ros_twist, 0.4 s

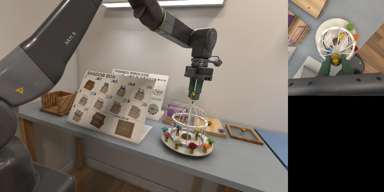R 533 -406 1029, 0 0 -100, -79 -61 0, 25. Base. Camera -93 -362 1162, 93 26 -25, 29 -95 9

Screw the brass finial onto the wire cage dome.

twist: {linear: {x: -0.001, y: -0.003, z: -0.029}, angular: {x: -0.01, y: -0.01, z: 0.02}}
gripper: {position: 0.017}
cmd_vel: {linear: {x: 0.000, y: 0.000}, angular: {z: 0.000}}
